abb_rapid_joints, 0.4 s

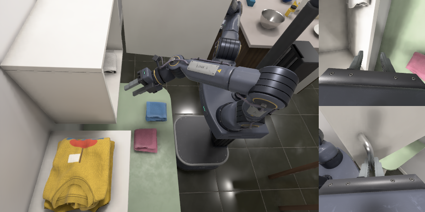R joints -70 -65 -22 136 -26 68 -9, 227 -169 1171, 44 70 -57, 85 -53 0, 12. L joints -7 24 22 107 -93 43 2, 576 110 1124, 81 7 -59, -58 -7 -81, 45. Torso joints 545. Base. Camera 532 553 1735, -10 -51 -85, -100 5 9
T_ROB_R: MoveAbsJ [-69.8,-64.9,-21.6,135.7,-25.7,67.6,-8.9], vmax, fine, tool0;
T_ROB_R: g_MoveTo 11.8;
T_ROB_L: MoveAbsJ [-7.4,23.7,21.7,107.1,-93.4,43.0,1.7], vmax, fine, tool0;
T_ROB_L: g_MoveTo 44.6;
Set_torso [544.6];
Set_base [0.0,0.0,0.0];

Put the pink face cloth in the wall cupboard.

T_ROB_R: MoveAbsJ [-69.8,-64.8,-21.7,135.5,-25.5,67.8,-8.7], vmax, fine, tool0;
T_ROB_R: g_MoveTo 0.0;
T_ROB_L: MoveAbsJ [-9.3,28.4,20.0,108.3,-86.9,52.0,10.1], vmax, fine, tool0;
Set_base [0.2,0.1,0.0];
